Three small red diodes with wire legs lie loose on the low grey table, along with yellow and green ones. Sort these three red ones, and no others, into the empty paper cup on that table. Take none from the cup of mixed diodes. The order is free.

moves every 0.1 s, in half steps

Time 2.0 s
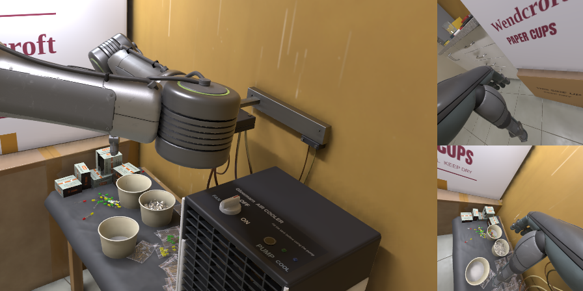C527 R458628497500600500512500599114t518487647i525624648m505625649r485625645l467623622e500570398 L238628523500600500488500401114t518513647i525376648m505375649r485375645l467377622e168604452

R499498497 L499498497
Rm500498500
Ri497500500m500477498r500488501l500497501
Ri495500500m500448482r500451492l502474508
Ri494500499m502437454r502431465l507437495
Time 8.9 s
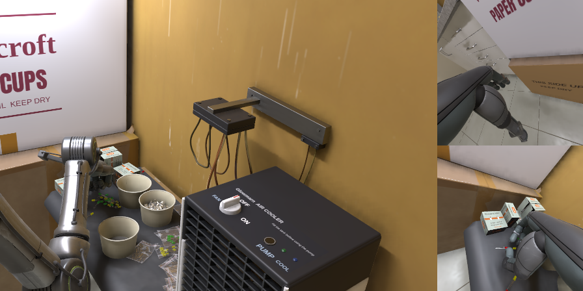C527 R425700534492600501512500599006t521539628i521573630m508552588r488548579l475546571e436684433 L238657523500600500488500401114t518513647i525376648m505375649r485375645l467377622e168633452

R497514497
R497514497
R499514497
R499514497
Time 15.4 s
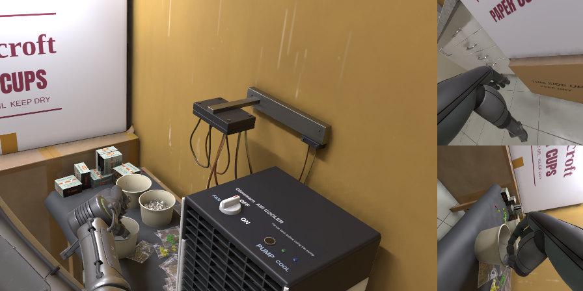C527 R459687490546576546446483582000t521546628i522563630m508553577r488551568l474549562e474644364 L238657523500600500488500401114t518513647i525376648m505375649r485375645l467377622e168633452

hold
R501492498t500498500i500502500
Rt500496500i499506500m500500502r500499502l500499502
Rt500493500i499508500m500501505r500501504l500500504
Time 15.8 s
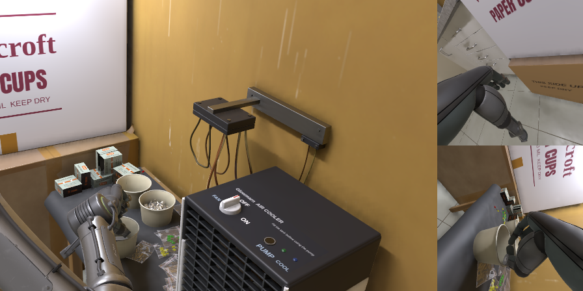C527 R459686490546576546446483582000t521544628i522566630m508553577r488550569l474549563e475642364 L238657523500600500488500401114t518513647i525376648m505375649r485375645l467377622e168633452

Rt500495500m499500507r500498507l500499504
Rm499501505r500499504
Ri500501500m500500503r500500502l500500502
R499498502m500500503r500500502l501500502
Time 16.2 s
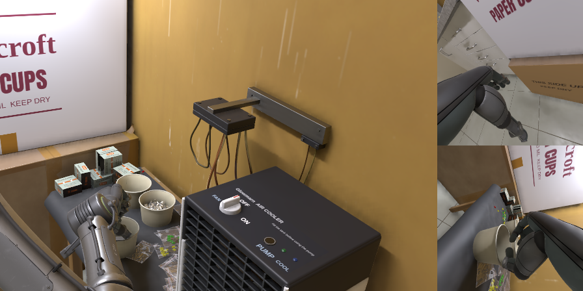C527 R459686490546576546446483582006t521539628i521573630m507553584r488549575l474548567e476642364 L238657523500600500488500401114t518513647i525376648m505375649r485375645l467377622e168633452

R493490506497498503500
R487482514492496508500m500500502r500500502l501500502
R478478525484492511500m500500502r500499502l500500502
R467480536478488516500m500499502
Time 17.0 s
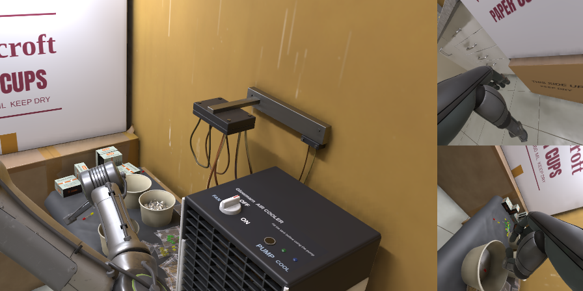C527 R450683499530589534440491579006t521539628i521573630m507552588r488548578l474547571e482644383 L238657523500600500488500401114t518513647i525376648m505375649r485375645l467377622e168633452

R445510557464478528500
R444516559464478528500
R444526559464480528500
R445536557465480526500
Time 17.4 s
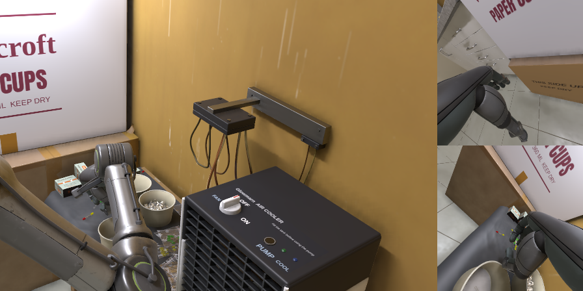C527 R441686507514597518432496574006t521539628i521573630m507552588r488548578l475547571e477656404 L238657523500600500488500401114t518513647i525376648m505375649r485375645l467377622e168633452

R450548550468482523500
R458558543474484519500
R469556530481490514500
R482550516
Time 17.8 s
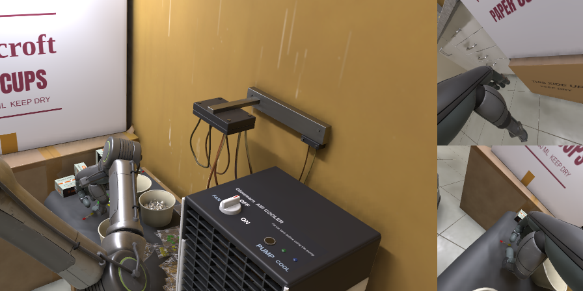C527 R434695514501600503426499568006t521539628i521573630m507552588r488548578l475547571e466667419 L238657523500600500488500401114t518513647i525376648m505375649r485375645l467377622e168633452

R492532508
hold
R500506500500500500500
hold
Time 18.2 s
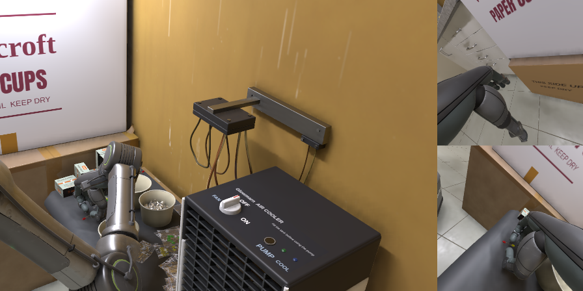C527 R433699515500600500426500567006t521539628i521573630m507552588r488548578l475547571e463670421 L238657523500600500488500401114t518513647i525376648m505375649r485375645l467377622e168633452

hold
hold
R497502503
R492508508
R492514509
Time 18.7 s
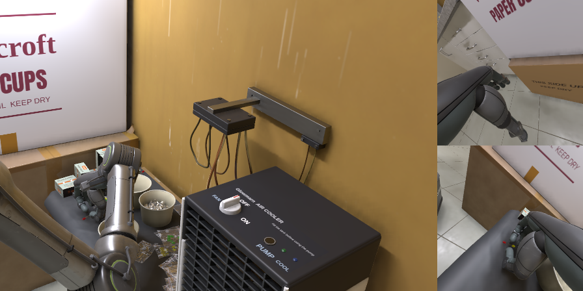C527 R432700516500600500426500567006t521539628i521573630m507552588r488548578l475547571e462670421 L238657523500600500488500401114t518513647i525376648m505375649r485375645l467377622e168633452

R492516508499498502500
R496514505
R497512501
R503506497500500500500
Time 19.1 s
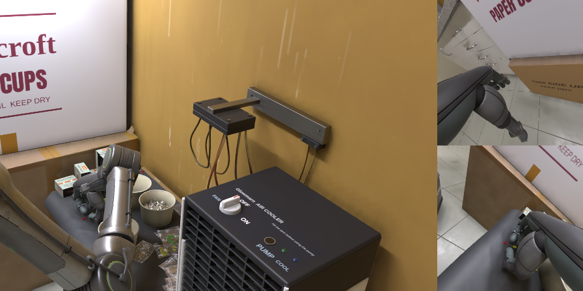C527 R431703516499600500425500566006t521539628i521573630m507552588r488548578l475547571e460672423 L238657523500600500488500401114t518513647i525376648m505375649r485375645l467377622e168633452

R509504493
R515502491
R516500489
R512498492
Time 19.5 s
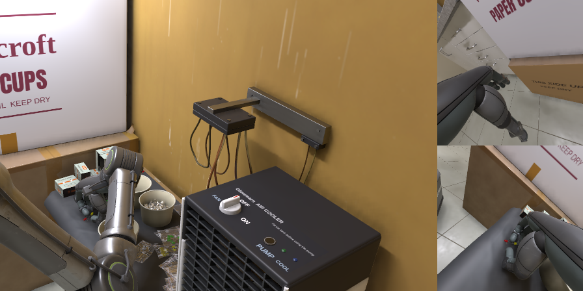C527 R433703515500600500425500567006t521539628i521573630m507552588r488548578l475547571e461671421 L238657523500600500488500401114t518513647i525376648m505375649r485375645l467377622e168633452

R507494494
R498490495
R491486492
R485488489
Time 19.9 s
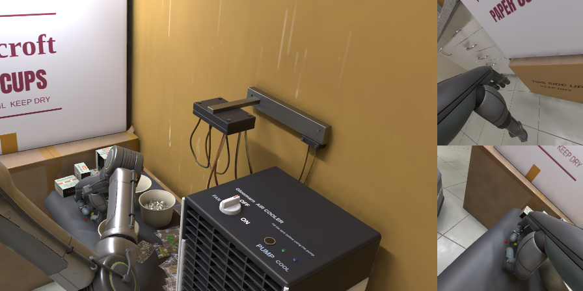C527 R433702514500600500425500567006t521539628i521573630m507552588r488548578l475547571e462670420 L238657523500600500488500401114t518513647i525376648m505375649r485375645l467377622e168633452

R483490488
R487494490
hold
hold
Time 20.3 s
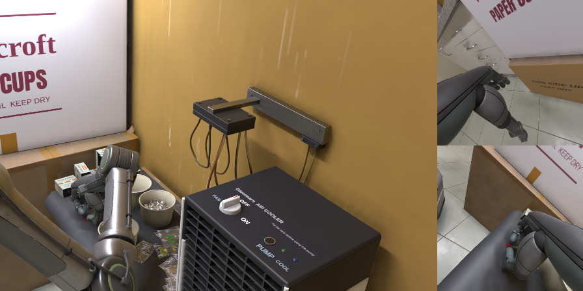C527 R431701513500600500425500567006t521539628i521573630m507552588r488548578l475547571e462671419 L238657523500600500488500401114t518513647i525376648m505375649r485375645l467377622e168633452

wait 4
R497502503
R495504507
R492506508
R492506508
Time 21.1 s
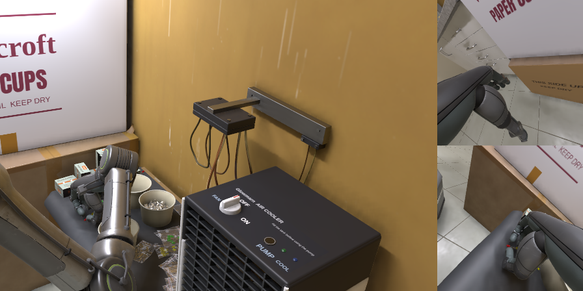C527 R430702514500600500425500567006t521539628i521573630m507552588r488548578l475547571e461672420 L238657523500600500488500401114t518513647i525376648m505375649r485375645l467377622e168633452

R492508508
R492506508
R492506508
R492504508
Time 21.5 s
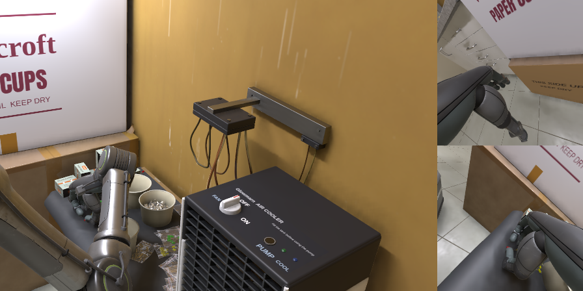C527 R429703515500600500425500567006t521539628i521573630m507552588r488548578l475547571e458673421 L238657523500600500488500401114t518513647i525376648m505375649r485375645l467377622e168633452

R494504504
R497504503
R498504499
R500504500
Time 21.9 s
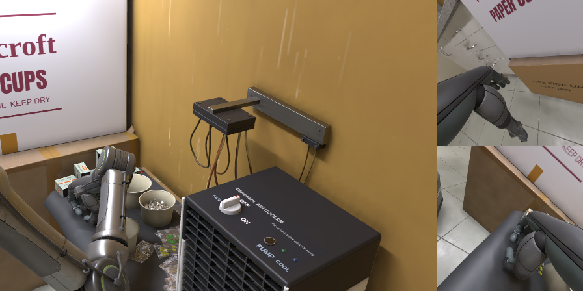C527 R428704516500600500425500567006t521539628i522573629m507552588r488548578l475547571e457674422 L238657523500600500488500401114t518513647i525376648m505375649r485375645l467377622e168633452

R501506498
R501506498
R501498498t500500501
Ri499501501
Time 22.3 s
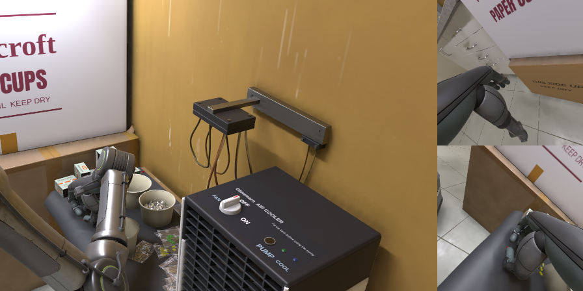C527 R428704516500600500425500567005t521539627i522572629m507552588r488548578l475547571e457674422 L238657523500600500488500401114t518513647i525376648m505375649r485375645l467377622e168633452

hold
hold
hold
hold
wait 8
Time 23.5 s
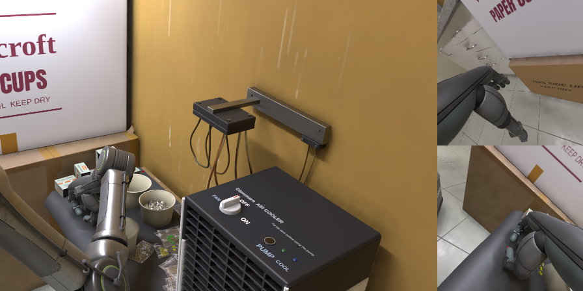C527 R428704516500600500425500567005t521539628i521573630m507552588r488548578l475547571e457674422 L238657523500600500488500401114t518513647i525376648m505375649r485375645l467377622e168633452

hold
hold
Rt500501500i500499500
Rt500504500i500496500
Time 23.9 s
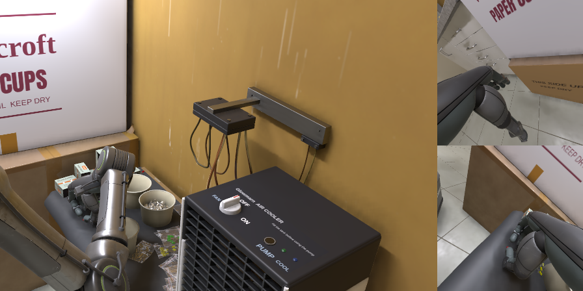C527 R428704516500600500425500567005t521540628i521572630m507552588r488548578l475547571e457674422 L238657523500600500488500401114t518513647i525376648m505375649r485375645l467377622e168633452

Rt500505500i501495500
Ri501495500
Rt500503500i501495500
Rt500503500i500495500
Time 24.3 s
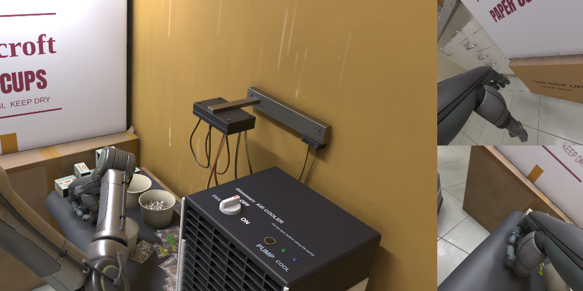C527 R428704516500600500425500567000t521545628i522566630m507552588r488548578l475547571e457674422 L238657523500600500488500401114t518513647i525376648m505375649r485375645l467377622e168633452

Rt500503500i500495500
Rt500504500i500496500
R500500500t500500499i500499500
Rt500502498i500498498m500500499r500500499l500500499
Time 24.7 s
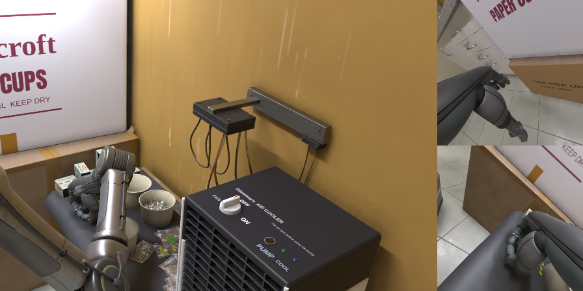C527 R428704516500600500425500567000t521546629i522564630m508552588r488548578l475547571e457674422 L238657523500600500488500401114t518513647i525376648m505375649r485375645l467377622e168633452

Rt501503498i501497498m500500496r500500496l501500497
Ri501496498
R501500498m500500496r500500496l501501497
Rm500500496r500500497l501501497
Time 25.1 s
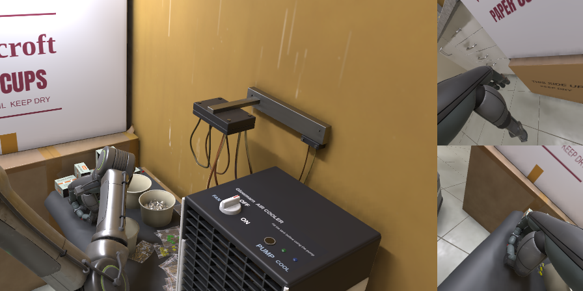C527 R428704516500600500425500567000t521546628i523563630m508552583r488548574l475547567e457674422 L238657523500600500488500401114t518513647i525376648m505375649r485375645l467377622e168633452

Rm500500496r500500497
Rm500500496r500501497l500500497
hold
Rm500501497r500501497l500501498
R499500497
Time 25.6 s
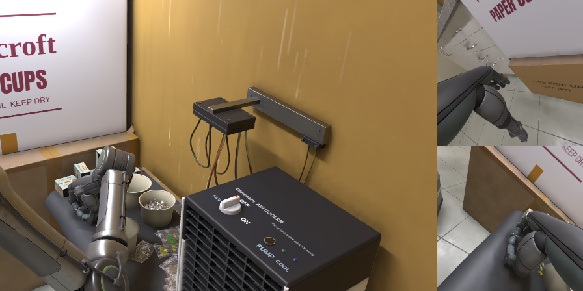C527 R428704516500600500425500567000t521546628i523563630m508552578r488549570l474548563e457674422 L238657523500600500488500401114t518513647i525376648m505375649r485375645l467377622e168633452

R498500495
R493498491r499502499l500500499
R490496487
R487490486
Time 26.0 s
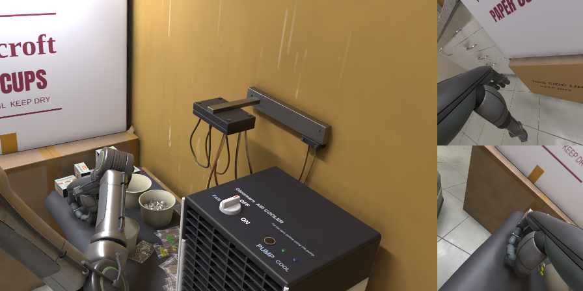C527 R428704515500600500425500567000t521546628i523563630m508553577r488550569l474549562e457674421 L238657523500600500488500401114t518513647i525376648m505375649r485375645l467377622e168633452

R486484483501502498500
R491474485501504498500
R499466487502508496500
R508462486502514494500
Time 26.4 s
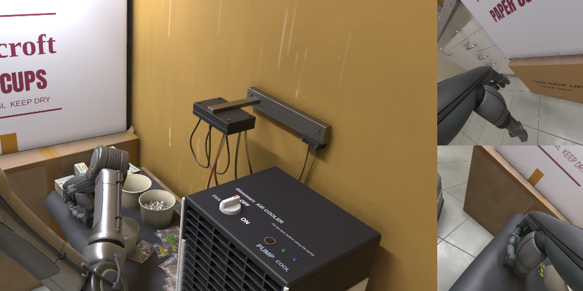C527 R426701512501600500427500568000t521546628i523563630m508553577r488551569l474549562e458674420 L238657523500600500488500401114t518513647i525376648m505375649r485375645l467377622e168633452

R516462483504520491500
R522464479506526487500
R528466475507532483500
R531468474506538481500
